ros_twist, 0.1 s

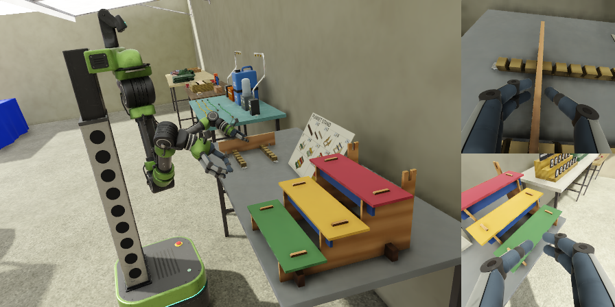R 276 -651 272, 43 -70 -57, -85 -52 0, 14, tips 0 -16 146, 12 15 147, -12 15 147. L 681 155 79, 76 -10 -64, -14 -99 -1, 20, tips 0 19 146, 12 -18 146, -12 -19 147. Base. Camera -17 -1588 692, 30 89 -35, 93 -36 -12

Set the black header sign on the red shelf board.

right_twist: {linear: {x: 0.000, y: 0.000, z: 0.000}, angular: {x: 0.00, y: 0.00, z: 0.00}}
right_gripper: {position: 0.014}
right_thumb: {thumb_x: 0.000, thumb_y: 0.000, thumb_z: 0.000}
right_index: {index_x: 0.000, index_y: 0.000, index_z: 0.000}
right_middle: {middle_x: 0.000, middle_y: 0.000, middle_z: 0.000}
left_twist: {linear: {x: 0.000, y: 0.000, z: 0.000}, angular: {x: 0.00, y: 0.00, z: 0.00}}
left_gripper: {position: 0.018}
left_thumb: {thumb_x: 0.000, thumb_y: -0.025, thumb_z: 0.000}
left_index: {index_x: 0.000, index_y: 0.019, index_z: 0.000}
left_middle: {middle_x: 0.000, middle_y: 0.024, middle_z: 0.000}
cmd_vel: {linear: {x: 0.000, y: 0.000}, angular: {z: 0.00}}
